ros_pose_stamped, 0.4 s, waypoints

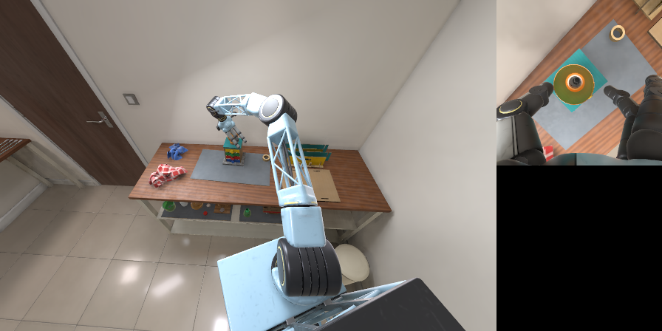R 956 -23 1041, 13 -32 -94, -94 -33 -2, 94, tips 0 -60 176, 30 117 163, 0 57 178, -30 118 163. Camera 15 178 1780, 63 -22 -74, -32 -95 0
pose: {position: {x: 0.9563, y: -0.0229, z: 1.0407}, orientation: {x: 0.803, y: -0.570, z: 0.145, w: 0.094}}
gripper: {position: 0.0938}
thumb: {thumb_x: 0.0000, thumb_y: -0.0600, thumb_z: 0.1755}
index: {index_x: 0.0303, index_y: 0.1172, index_z: 0.1632}
middle: {middle_x: 0.0000, middle_y: 0.0571, middle_z: 0.1779}
ring: {ring_x: -0.0303, ring_y: 0.1177, ring_z: 0.1628}

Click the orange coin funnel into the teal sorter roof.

pose: {position: {x: 0.8758, y: 0.0171, z: 1.0680}, orientation: {x: 0.803, y: -0.570, z: 0.144, w: 0.094}}
gripper: {position: 0.0963}
thumb: {thumb_x: 0.0000, thumb_y: -0.0609, thumb_z: 0.1755}
index: {index_x: 0.0303, index_y: 0.1237, index_z: 0.1573}
middle: {middle_x: 0.0000, middle_y: 0.0584, middle_z: 0.1779}
ring: {ring_x: -0.0303, ring_y: 0.1241, ring_z: 0.1573}
